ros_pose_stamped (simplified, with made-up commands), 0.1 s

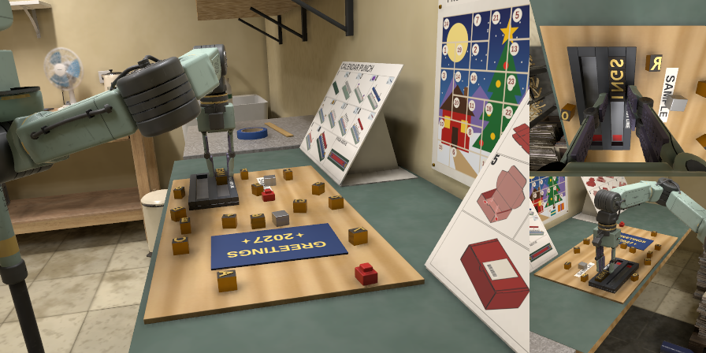R 604 159 917, 0 0 -100, 100 0 0, 31. Camera 584 -831 1177, 12 95 -28, 99 -14 -7
pose: {position: {x: 0.6037, y: 0.1595, z: 0.9168}, orientation: {x: -0.709, y: -0.706, z: 0.000, w: 0.002}}
gripper: {position: 0.0311}

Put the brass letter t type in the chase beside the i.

pose: {position: {x: 0.6122, y: 0.1597, z: 0.9308}, orientation: {x: -0.736, y: -0.677, z: 0.000, w: 0.002}}
gripper: {position: 0.0341}
